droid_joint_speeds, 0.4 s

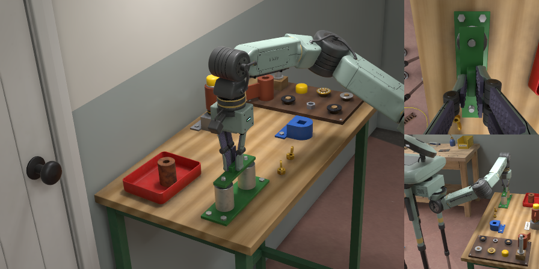R joints 5 114 -77 90 -66 102 -7, 586 356 107, 0 0 -100, 99 13 0, 12. Torso joints 555. Base. Camera -223 1352 867, 59 -65 -47, -76 -64 -7

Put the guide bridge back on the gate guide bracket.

[0.01, -0.02, -0.01, 0.02, -0.01, -0.02, 0.00, 1.00, 0.000, 0.000, 0.000, 0.000]
